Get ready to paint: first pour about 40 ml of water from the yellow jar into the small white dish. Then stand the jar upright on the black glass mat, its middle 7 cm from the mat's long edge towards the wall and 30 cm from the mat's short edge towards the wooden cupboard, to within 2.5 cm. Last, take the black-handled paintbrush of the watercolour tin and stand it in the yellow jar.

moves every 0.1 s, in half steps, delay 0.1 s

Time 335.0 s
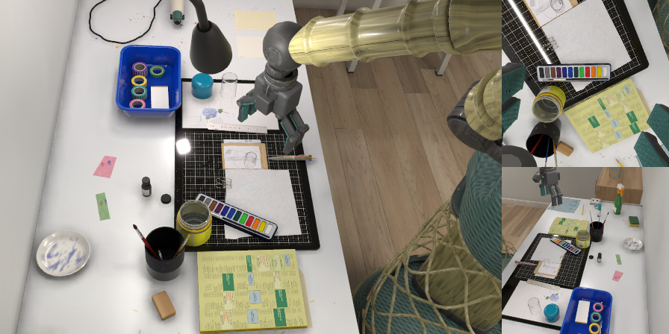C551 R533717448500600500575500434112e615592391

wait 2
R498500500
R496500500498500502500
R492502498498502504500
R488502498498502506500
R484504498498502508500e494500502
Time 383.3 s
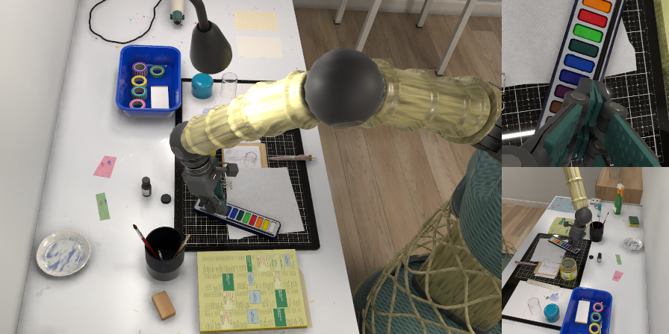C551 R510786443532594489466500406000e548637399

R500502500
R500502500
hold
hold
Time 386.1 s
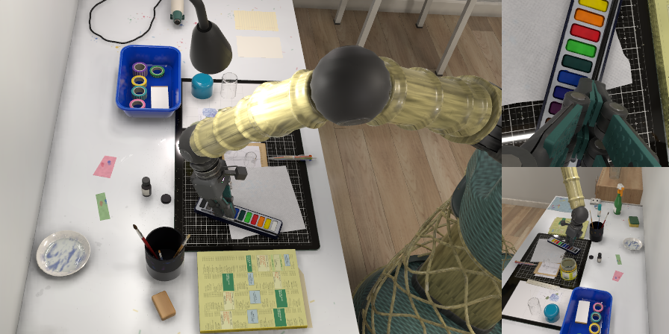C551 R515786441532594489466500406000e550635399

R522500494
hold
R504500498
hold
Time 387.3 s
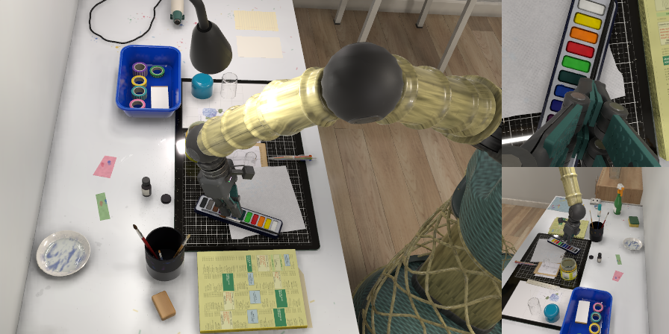C551 R519783440532594489466500406000e553632397

R524494492500500500524
R552492481500498500500e526478484
R576490473500496502500e538470475
R590490469
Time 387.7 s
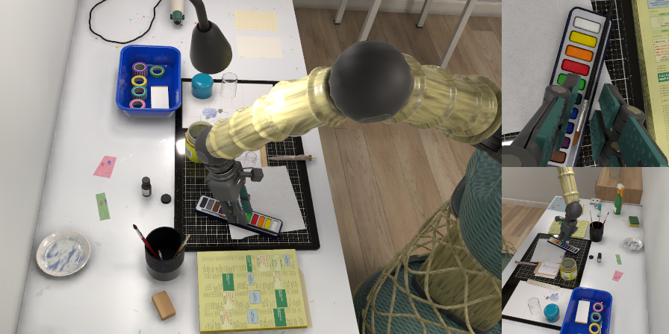C551 R528782437532594489468500405024e558628394

R594494467500498500500
R590500469e536474481
R582504471
R570506475
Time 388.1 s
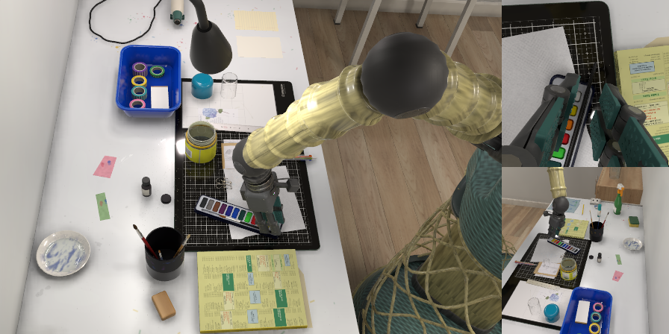C551 R548782430532594490469500405024e566621391

R550512483
R530520490
R510522496500500498500
R496518500
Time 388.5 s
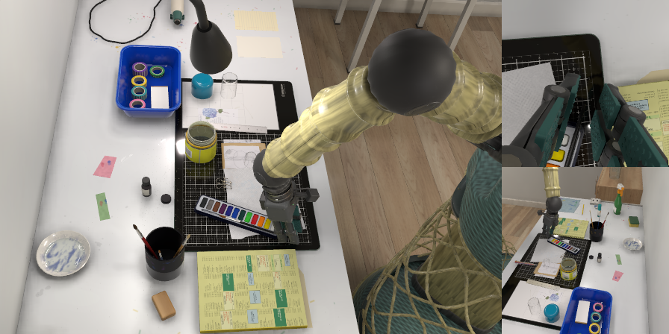C551 R555785427532594489469500405024e566621392

R494508502
hold
hold
hold
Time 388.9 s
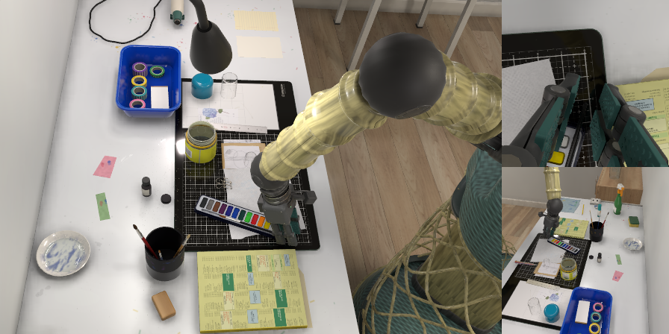C551 R554787428533594490469500405024e564623392

hold
hold
R500498500500500500476
Re504504492
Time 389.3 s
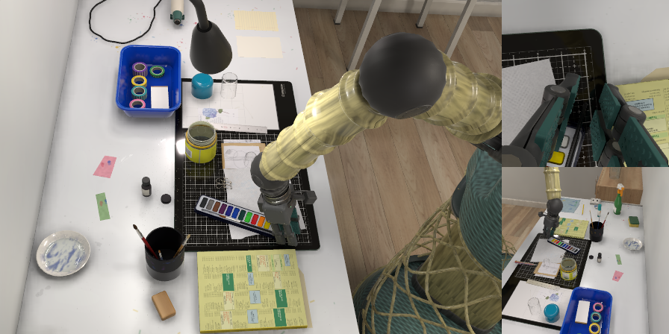C551 R554787428533594490469500405023e564623392

hold
hold
hold
hold
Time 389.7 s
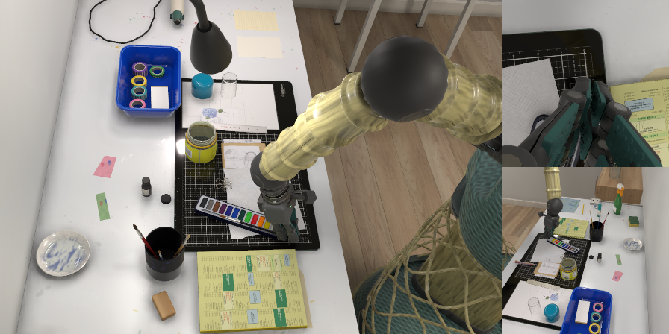C551 R554787428533594489469500405003e565623391

hold
hold
hold
R502494500
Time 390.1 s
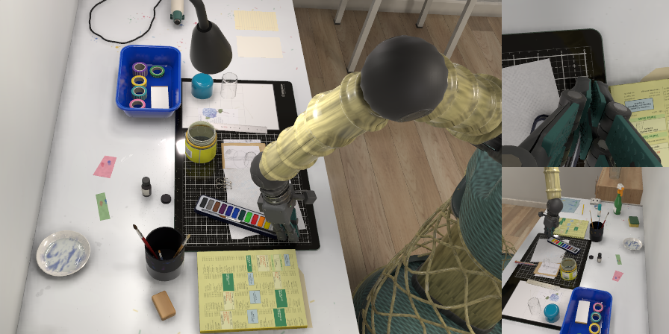C551 R554787428533594489469500405003e565623391

R502486500
R500478500
R500470498
R502464498
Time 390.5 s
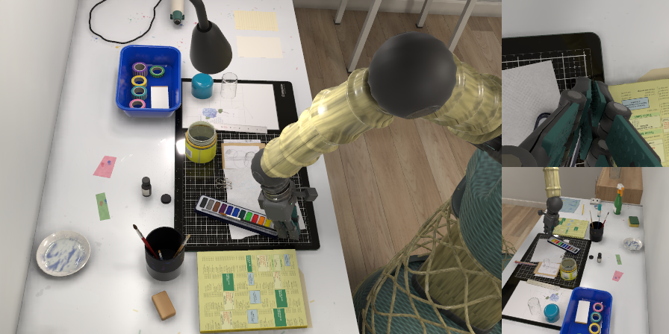C551 R554783428532594490469500405003e567621391

R502464500
R500476500
hold
hold
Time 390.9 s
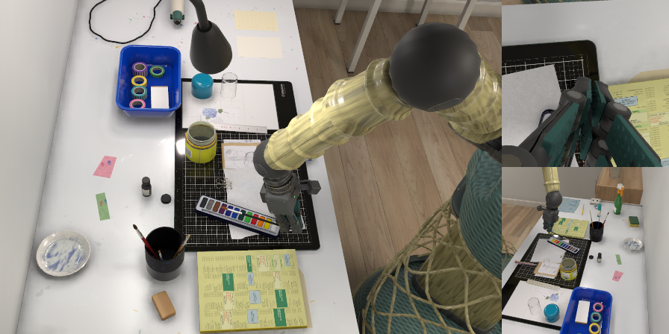C551 R554777428532594490469500405003e572616390

hold
R488482504496508494500
R472460510490518488500e488492526
R452438517484530480500e477486548
